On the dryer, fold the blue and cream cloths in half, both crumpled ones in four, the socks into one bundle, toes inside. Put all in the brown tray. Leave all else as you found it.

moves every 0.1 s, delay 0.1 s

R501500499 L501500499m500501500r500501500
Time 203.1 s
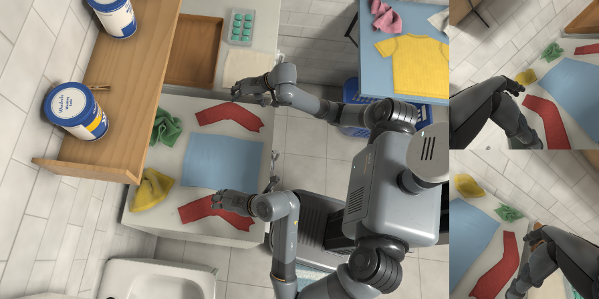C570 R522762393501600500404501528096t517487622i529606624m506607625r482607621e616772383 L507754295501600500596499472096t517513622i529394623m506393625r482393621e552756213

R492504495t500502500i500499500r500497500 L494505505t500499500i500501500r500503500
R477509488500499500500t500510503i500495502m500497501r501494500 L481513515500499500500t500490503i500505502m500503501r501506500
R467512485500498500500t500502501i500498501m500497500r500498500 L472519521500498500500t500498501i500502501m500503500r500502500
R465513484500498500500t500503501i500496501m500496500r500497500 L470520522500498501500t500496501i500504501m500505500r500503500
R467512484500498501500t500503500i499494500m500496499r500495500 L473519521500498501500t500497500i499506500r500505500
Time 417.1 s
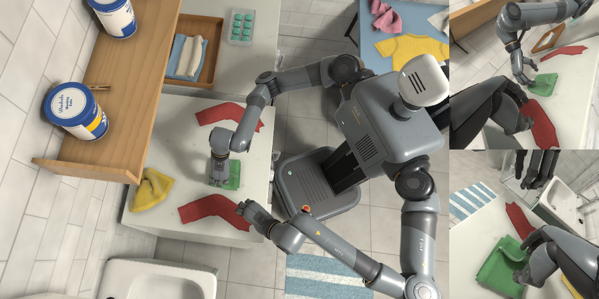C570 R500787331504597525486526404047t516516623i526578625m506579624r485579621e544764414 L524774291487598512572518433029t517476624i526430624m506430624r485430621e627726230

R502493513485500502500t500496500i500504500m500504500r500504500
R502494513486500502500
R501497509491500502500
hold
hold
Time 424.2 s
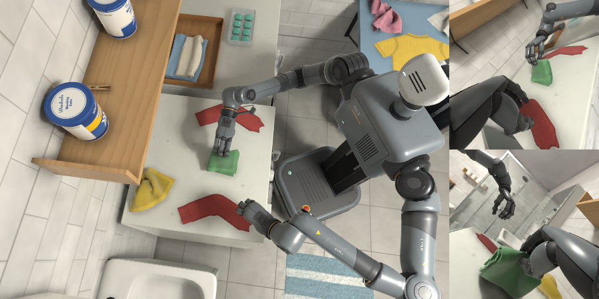C570 R500781349484577438482436425003t517543620i525562625m506563625r487556621e583788438 L524774291487598512572518433029t517476624i526430624m506430624r485430621e627726230

R497477512499508500500
R497482513500508500500
R496485514500508500500m500488495
R496490517499510500500
R497493521499512500500
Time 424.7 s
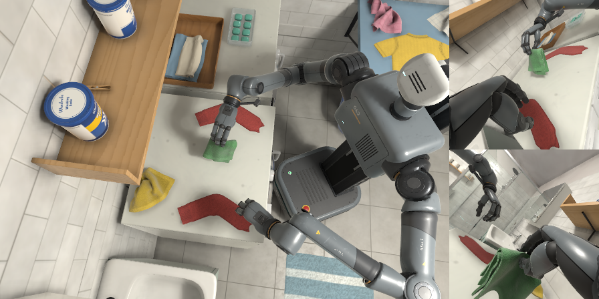C570 R498769355476577441471436429003t517543620i525562625m506563625r487556621e584786441 L524774291487598512572518433029t517476624i526430624m506430624r485430621e627726230

R498495527500513500500
R497495533500513501500r500499500
R496495538500513501500
R496495543500513500500e520502505
R496496546500513500500
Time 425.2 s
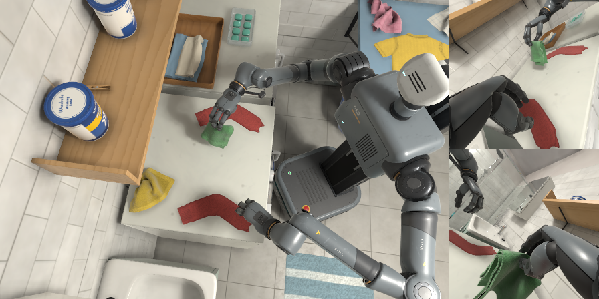C570 R495765372462576448455435438003t516543620i525562625m506563625r487555622e594787445 L524773291487598512572518433029t517476624i526430624m506430624r485430621e627726230

R496497549500513500500
R496497551500513500500
R496497552500513500500
R495498551500513500500
R494499551500513500500
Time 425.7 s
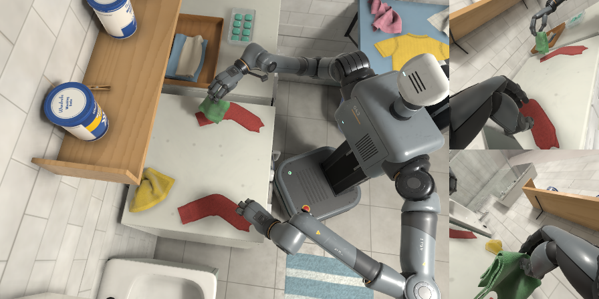C570 R493763399450576459441435451003t515543620i525561625m506563625r487555622e604787448 L524773291487598512572518433029t517476624i526430624m506430624r485430621e627726230

R494499549500514500500e508500500
R494500547501513500500e506501499
R494501544501512500500
R493501543500510500500
R493501544500509500500
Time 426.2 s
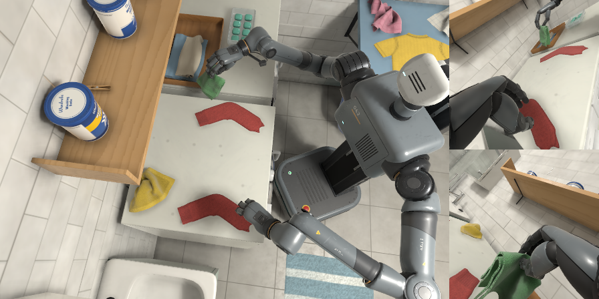C570 R489762425442577472431436466003t515542620i525561625m506563626r487555622e609786449 L524773291487598512572518433029t517476624i526430624m506430624r485430621e627726230

R493500544500509500500
R492501543500510500500
R492501543500510501500
R492501543500509501500t506521490
R492501543500509500500
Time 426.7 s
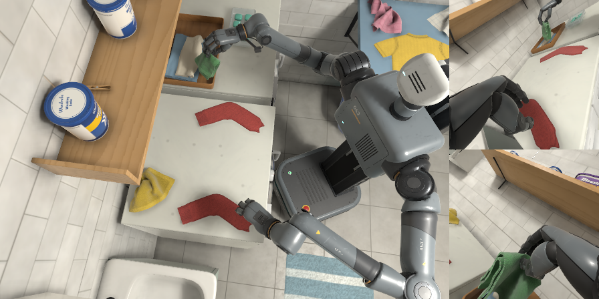C570 R485763449438577482426436479003t514542620i525560625m506563626r487555622e608784452 L524774291487598512572518433029t517476624i526430624m506430624r485430621e627726230

R491502543501509500500
R491502544501510500500
R491502544500510500500i499483493m500487495
R491502544500510500500
R491503543500509500500
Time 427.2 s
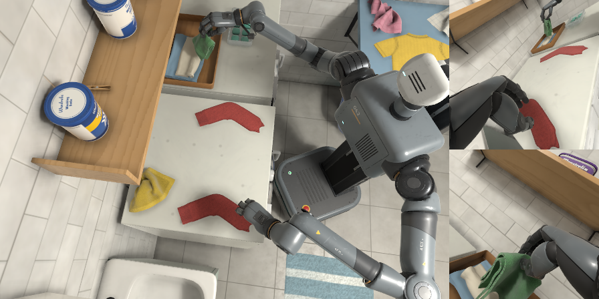C570 R480763474436577492424436492003t514542620i525560624m506563626r487555622e604781455 L524774291487598512572518433029t517476624i526430624m506430624r485430621e627726230

R490503543500509501500r500499499
R490504544500510500500i499483493
R490505544500510500500
R489505543501509500500e481492503
R490505540501509500500
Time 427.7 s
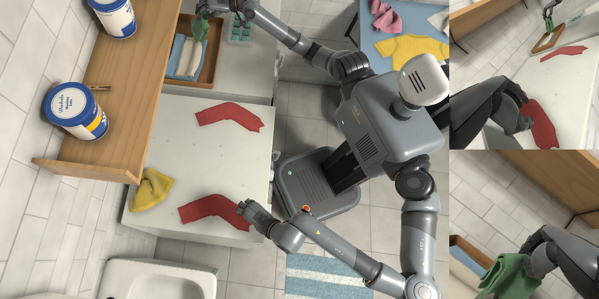C570 R474765498436577503423436505003t513542620i525560624m506563626r487555621e596777458 L524773291487598512572518433029t517476624i526430624m506430624r485430621e627726230

R494503525
hold
R500500500500501501500t507522490
hold
hold
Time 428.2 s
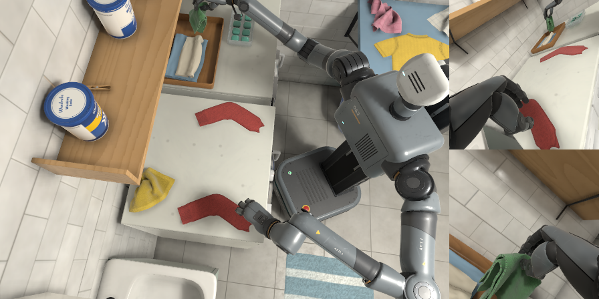C570 R472766509436577508424436511003t513542620i525559624m506563626r487555621e591774459 L524773291487598512572518433029t517476624i526430624m506430624r485430621e627726230

hold
hold
R501501500
hold
hold
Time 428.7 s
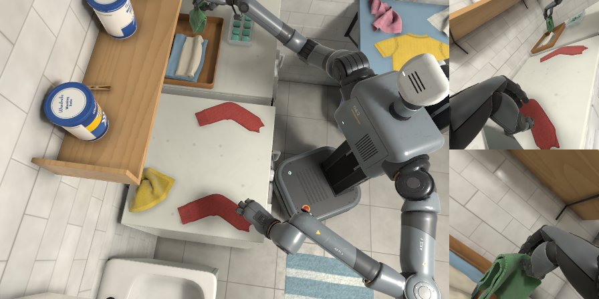C570 R471766509436577509424436511003t513542620i525559624m506563626r487555621e591774459 L524773291487598512572518433029t517476624i526430624m506430624r485430621e627726230

hold
hold
hold
hold
hold
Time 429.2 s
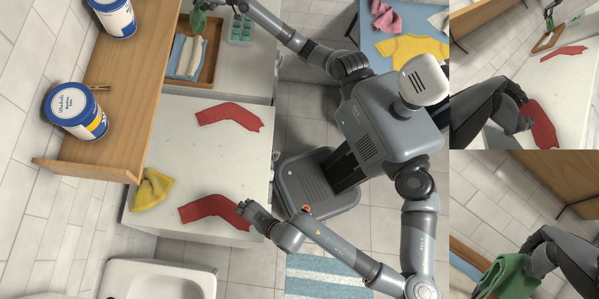C570 R472766509436577509424436511003t513542620i525559624m506563626r487555621e591774459 L524774291487598512572518433029t517476624i526430624m506430624r485430621e627726230

hold
hold
hold
hold
R489501502501500501500
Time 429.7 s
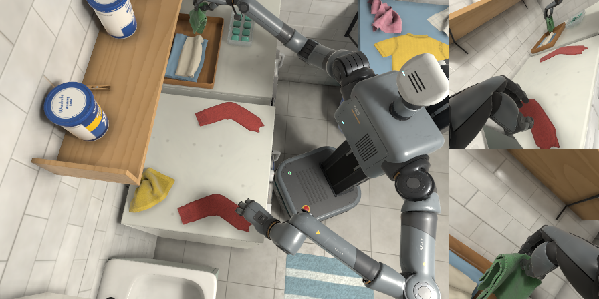C570 R472766509436577509424436511003t513542620i525559624m506563626r487555621e591774459 L524774291487598512572518433029t517476624i526430624m506430624r485430621e627726230

R478501505501500502500
R475502506500501502500
R476503505500501503500
R479503504501500503500
R482503504501500503500
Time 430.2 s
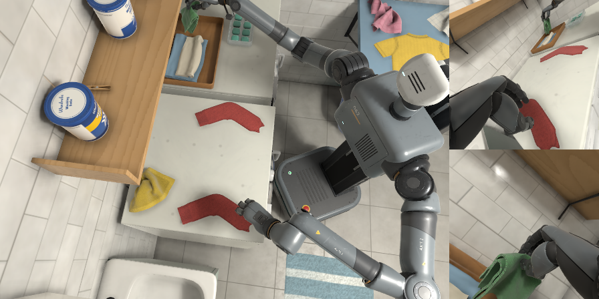C570 R461767511434574509426433511003t513542620i525559624m506563626r487555621e583770459 L523774291487598512572518433029t517476624i526430624m506430624r485430621e627726230

R483503504500501503500
R485504504500501503500m500486494
R488505503501500503500
R491506502501500503500
R494506502
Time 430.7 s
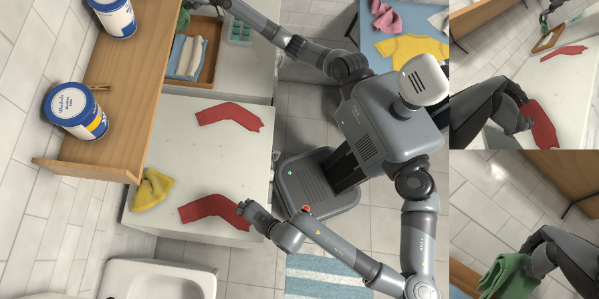C570 R452768513430571510430429510003t513542620i525560624m506563626r487555621e575766458 L523774291487598512572518433029t517476624i526430624m506430624r485430621e627726230

R496505501500501502500
R498507500500500502500
R500510500500500501500
R501512500
R501515500
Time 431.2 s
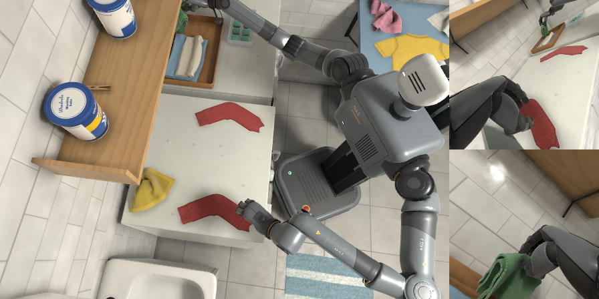C570 R450772514428568510432427509003t513543620i525560624m506563626r487555621e573766457 L524774291487598512572518433029t517476624i526430624m506430624r485430621e627726230

R501516500
R502515500
R503514500500500499500
R505513500500500498500
R507513499500500497500
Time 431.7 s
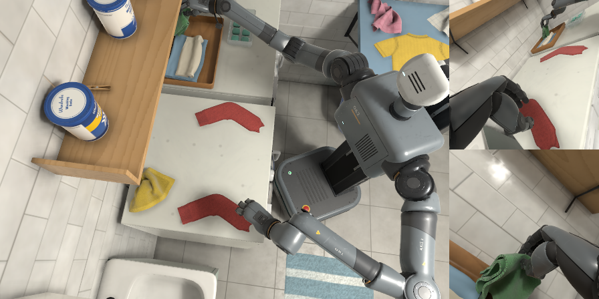C570 R451779514428569510432427510003t513543620i525560624m506563626r487555621e574768456 L523774291487598512572518433029t517476624i526430624m506430624r485430621e627726230

R509513498499500497500
R511513498499500497500
R512512499500500497500
R512512499500500497500
R511512499499500497500
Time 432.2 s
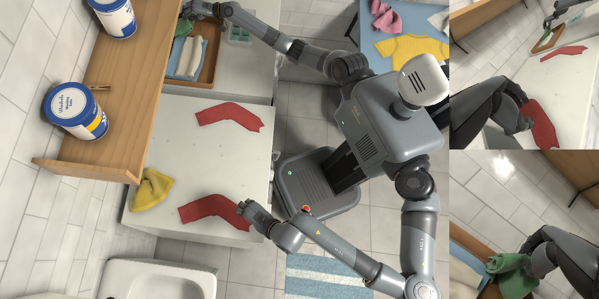C570 R456786513432573510428432510003t513542620i525560624m506563626r487555621e578771456 L524774291487598512572518433029t517476624i526430624m506430624r485430621e627726230

R510511498499500497500
R510511498499500496500
R509511499500500495500
R509511499500500495500i499483493
R509510499499500496500
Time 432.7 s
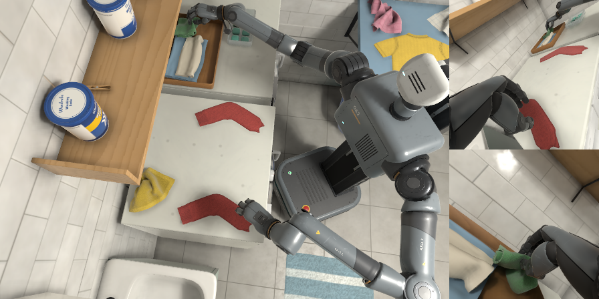C570 R462792512438578509423437511003t513542621i525559624m506563626r487555621e583774456 L524774291487598512572518433029t517476624i526430624m506430624r485430621e627726230

R509510499499500496500r500498500
R509510498499500495500
R509510498499500495500
R509510499499500495500
R508509499500500496500
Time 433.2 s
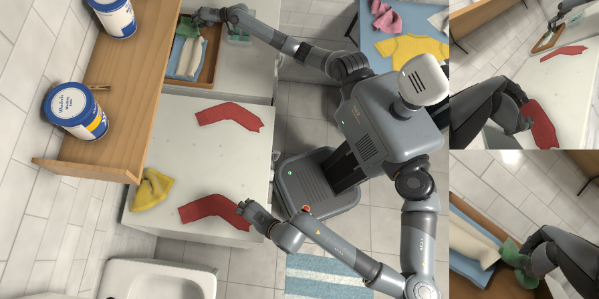C570 R467797511444583508418444512003t513542621i525559624m506563626r487554621e587775457 L524774291487598512572518433029t517476624i526430624m506430624r485430621e627726230

R505505499500500498500
hold
hold
hold
R499495500500500502500
R498489501501500504500
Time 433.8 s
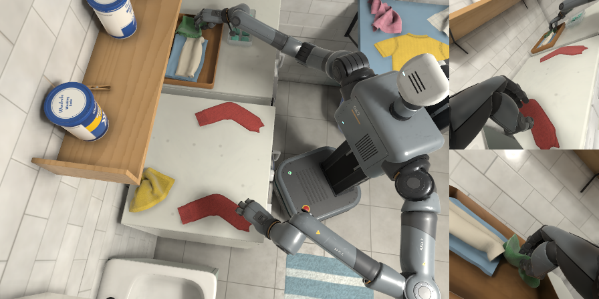C570 R470799511448585508416447512003t513541621i525559624m506563626r487554621e589776457 L524774291487598512572518433029t517476624i526430624m506430624r485430621e627726230

R499486501501500506500
R500487501501500506500
R500490500501500506500
R500492500501500506500
R501494500500500506500
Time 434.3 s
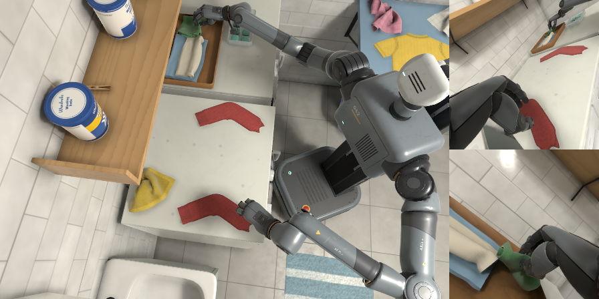C570 R469792511440579509421439511003t513542621i525559624m506563626r487554621e590776457 L524773291487598512572518433029t517476624i526430624m506430624r485430621e627726230

R501496500500500506500
R502498500501500505500
R504498500501500504500
R506499499500500503500
R507500499500500503500
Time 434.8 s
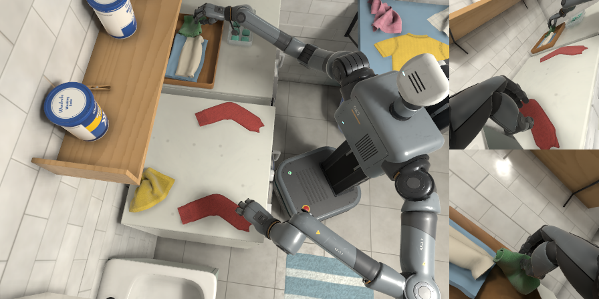C570 R470789511432573510428432510003t513542621i525559624m506563626r487554621e592778456 L524774291487598512572518433029t517476624i526430624m506430624r485430621e627726230

R505501499
R502501500500500501500
hold
hold
hold
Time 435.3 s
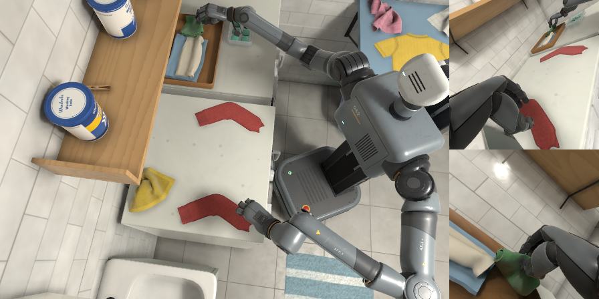C570 R471789511430571510430430510003t513542621i525559624m506563626r487554621e594779455 L524774291487598512572518433029t517476624i526430624m506430624r485430621e627726230

hold
hold
R500500499
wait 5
R503503499500500498500
R506505498499500495500
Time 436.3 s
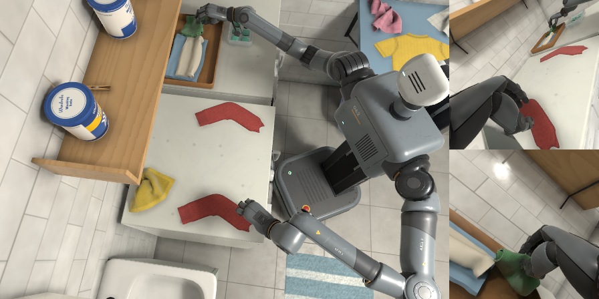C570 R472789511431571510429430510003t513542621i525559624m506563626r487554621e594779455 L524774291487598512572518433029t517476624i526430624m506430624r485430621e627726230

R508506498499500493500
R507507498499500493500
R505506498499500493500
R505507499499500493500
R504507499499500494500
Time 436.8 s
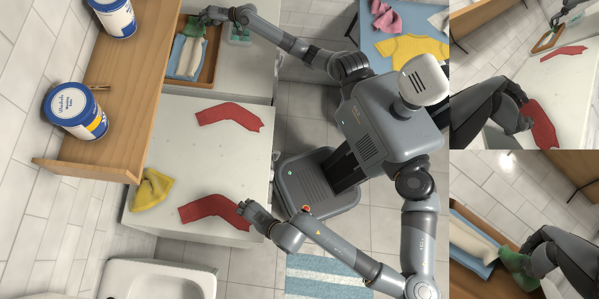C570 R475792510440580508421440511003t513542621i525559624m506563626r487554621e596779456 L524773291487598512572518433029t517476624i526430624m506430624r485430621e627726230

R504506499499500494500
R504506499499500494500
R503507499499500494500
R502507499499500494500
R502507500500500494500
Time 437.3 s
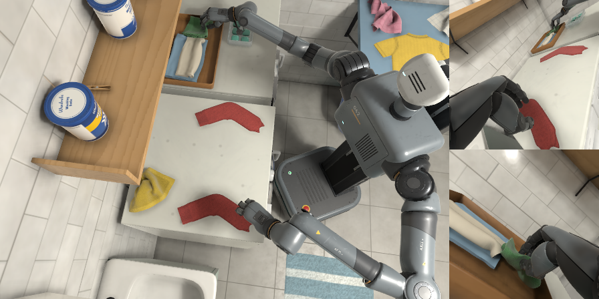C570 R478796509450586507415449512003t513541621i525559624m506563626r487554621e597778457 L524773291487598512572518433029t517476624i526430624m506430624r485430621e627726230

R502507500499500494500
R501506500499500495500
R500504500i499483493
R500502500500500499500t507524489
hold
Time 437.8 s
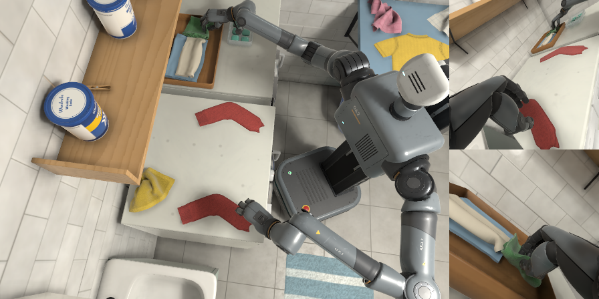C570 R479799509457590506411456513003t513541621i525559624m506562626r487554621e595777458 L524774291487598512572518433029t517476624i526430624m506430624r485430621e627726230

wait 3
Rt507522491i499485494
R500501500500500499500t505510497i499492497m500492497r500503500
R500501500500500498500t504497501i500500499m500497498r499506500
R500500500500500498500t504492502i500502500m500499499r499507500
Rt504488502i501505500m500502498r499508500
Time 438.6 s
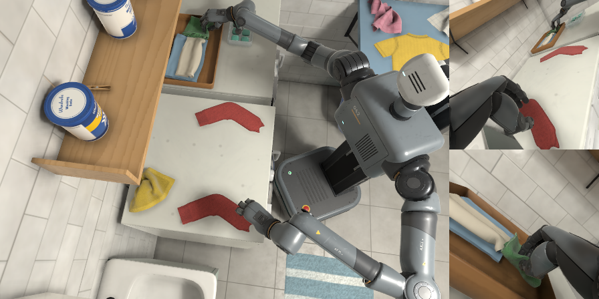C570 R479799509459591506410458512007t514538622i525560624m506562625r486558621e595776459 L524773291487598512572518433029t517476624i526430624m506430624r485430621e627726230

R500500500500500499500t503491501m500502499r500504500
R500499500500500498500t502490500i501507500m500506499r499506500
Rt500498500i500502500m500502500r500502500
R501499500499500499500t499496500i500505501m500506501r499506500
R501499500499500498500t499498500i500503500m500504501
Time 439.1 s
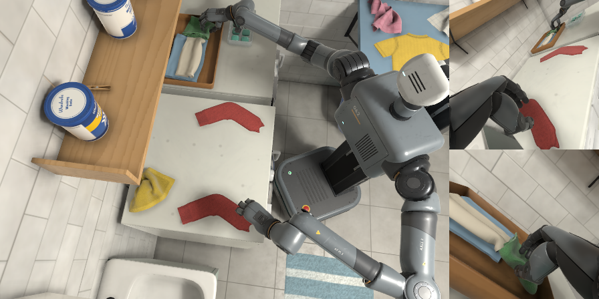C570 R479798509461592506409461513024t518526624i525566624m506566624r486566621e594775459 L524774291487598512572518433029t517476624i526430624m506430624r485430621e627726230

Rt499495500i501506500m500507500r499507500
R501499499500500499500
R502496499500500499500t500497500m500503500
R504493499
R506490499
